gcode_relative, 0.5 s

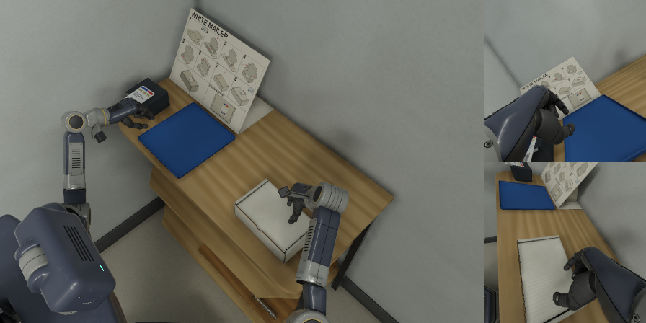R 603 -77 977, -28 8 -96, 69 71 -14, 31, tips 15 15 125, 15 78 125, 6 44 74, -10 41 66, -21 39 60. L 498 481 994, 55 -21 -81, -82 6 -57, 10, tips 15 -29 124, 15 -65 126, 6 -43 74, -10 -40 66, -21 -39 59. Base. Camera 94 -414 2019, 41 43 -80, 73 -68 0

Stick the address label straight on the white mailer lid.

T1 G91 G1 X-0.2 Y0.3 Z0.1 A0.0 B0.0 C0.0 S30.8
T2 G91 G1 X-18.1 Y110.3 Z-5.9 A1.5 B-11.5 C8.0 S9.9
